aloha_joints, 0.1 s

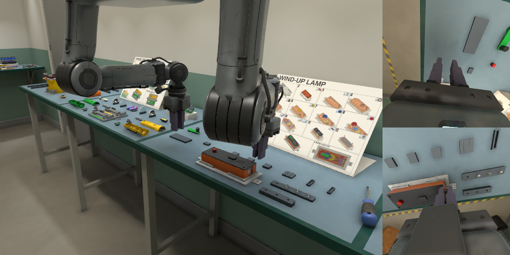R joints -11 4 -21 103 -6 -92 28, 339 -120 883, 0 0 -100, -1 -100 0, 8. L joints -19 -3 5 111 -33 -92 -62, 313 223 892, 0 0 -100, 100 1 0, 23. Torso joints 608. Base. Camera -362 -514 1245, 67 66 -34, 70 -71 0
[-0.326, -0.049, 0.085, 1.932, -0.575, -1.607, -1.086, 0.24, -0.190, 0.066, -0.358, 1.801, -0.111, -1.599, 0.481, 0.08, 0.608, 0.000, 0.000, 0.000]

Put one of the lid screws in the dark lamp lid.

[-0.326, -0.049, 0.086, 1.932, -0.575, -1.607, -1.087, 0.24, -0.120, 0.060, -0.509, 1.741, -0.067, -1.606, 0.584, 0.00, 0.608, 0.000, 0.000, 0.000]
